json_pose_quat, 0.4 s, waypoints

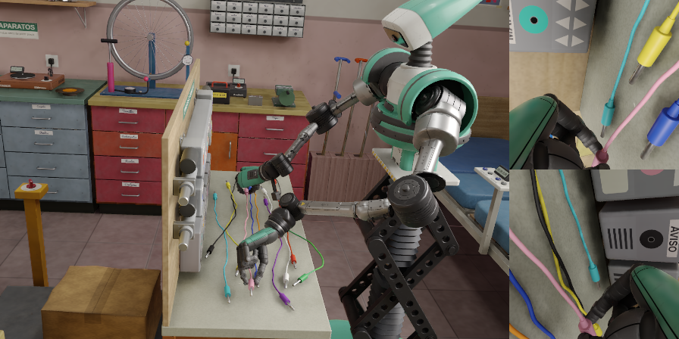R 484 -180 867, 1 -68 -73, 100 2 -1, 3, tips 15 33 125, 16 58 126, 6 44 68, -10 40 60, -21 40 54. L 485 371 865, 1 69 -73, -100 2 0, 3, tips 15 -34 124, 16 -59 126, 6 -45 67, -10 -40 59, -21 -40 53. Base. Camera 561 1454 1590, -6 -93 -36, -100 4 6
{"right": {"position": [0.484, -0.180, 0.867], "rotation": [0.259, 0.649, 0.666, -0.259], "gripper": 0.003, "thumb": [0.015, 0.033, 0.125], "index": [0.016, 0.058, 0.126], "middle": [0.006, 0.044, 0.068], "ring": [-0.010, 0.040, 0.060], "little": [-0.021, 0.040, 0.054]}, "left": {"position": [0.485, 0.371, 0.865], "rotation": [0.263, -0.651, 0.663, 0.261], "gripper": 0.003, "thumb": [0.015, -0.034, 0.124], "index": [0.016, -0.059, 0.126], "middle": [0.006, -0.045, 0.067], "ring": [-0.010, -0.040, 0.059], "little": [-0.021, -0.040, 0.053]}, "base": [0.000, 0.000, 0.000]}

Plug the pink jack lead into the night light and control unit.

{"right": {"position": [0.436, -0.178, 0.938], "rotation": [0.261, 0.559, 0.737, -0.276], "gripper": 0.000, "thumb": [0.016, 0.046, 0.121], "index": [0.018, 0.044, 0.122], "middle": [0.006, 0.044, 0.064], "ring": [-0.010, 0.041, 0.058], "little": [-0.021, 0.041, 0.052]}, "left": {"position": [0.479, 0.301, 0.915], "rotation": [0.288, -0.547, 0.750, 0.234], "gripper": 0.000, "thumb": [0.016, -0.042, 0.122], "index": [0.017, -0.052, 0.124], "middle": [0.006, -0.045, 0.064], "ring": [-0.010, -0.041, 0.058], "little": [-0.021, -0.041, 0.053]}}
